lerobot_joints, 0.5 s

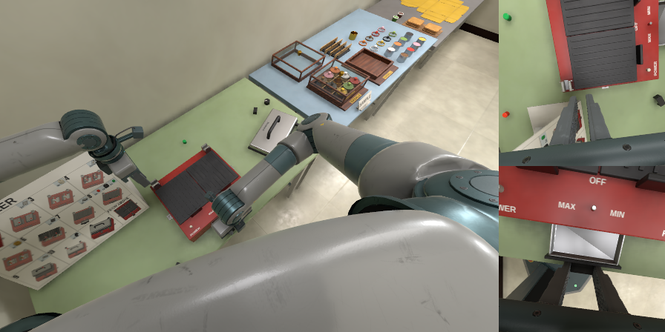R joints 53 17 -110 124 -137 89 -90, 278 -19 30, 0 0 -100, 42 -91 0, 39. L joints 71 49 -89 122 73 -85 8, 487 230 193, 0 -1 -100, -91 -42 1, 17. Torso joints 932. Base. Camera 118 -19 780, 46 -16 -87, -32 -95 0
{"right_j1.pos": 52.6, "right_j2.pos": 16.5, "right_j3.pos": -110.0, "right_j4.pos": 124.3, "right_j5.pos": -136.8, "right_j6.pos": 88.5, "right_j7.pos": -89.9, "right_grip.pos": 31, "left_j1.pos": 71.2, "left_j2.pos": 49.3, "left_j3.pos": -89.0, "left_j4.pos": 122.2, "left_j5.pos": 72.6, "left_j6.pos": -84.9, "left_j7.pos": 8.5, "left_grip.pos": 13, "t1.pos": 932.4, "forward.pos": 0.0, "left.pos": 0.0, "turn_left.pos": 0.0}

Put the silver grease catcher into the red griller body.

{"right_j1.pos": 53.5, "right_j2.pos": 16.2, "right_j3.pos": -109.2, "right_j4.pos": 122.7, "right_j5.pos": -135.4, "right_j6.pos": 87.6, "right_j7.pos": -91.3, "right_grip.pos": 23, "left_j1.pos": 71.2, "left_j2.pos": 49.3, "left_j3.pos": -89.0, "left_j4.pos": 122.2, "left_j5.pos": 72.6, "left_j6.pos": -84.9, "left_j7.pos": 8.5, "left_grip.pos": 13, "t1.pos": 932.4, "forward.pos": 0.1, "left.pos": 0.0, "turn_left.pos": 0.0}
